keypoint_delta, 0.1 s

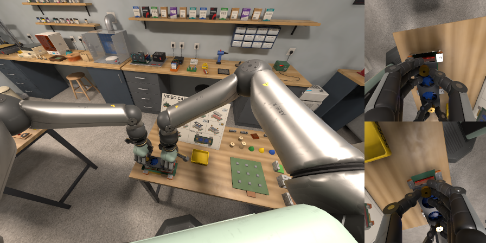R -58 614 286, -2 100 -3, -41 -4 -91, 19, tips 0 -17 144, 23 12 145, 0 20 147, -23 11 145. L -191 614 312, -2 100 -3, 41 4 91, 19, tips 0 17 144, 23 -11 145, 0 -20 147, -23 -12 145. Base. Head -10 46. Camera 701, 0 72 69, 100 0 0

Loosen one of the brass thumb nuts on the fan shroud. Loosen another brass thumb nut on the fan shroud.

R498500500486499486521500509t500505498i500501500m500492498r500501500 L498500500486499486521500510t500496499i500498501m500507498r500498501 B500500500
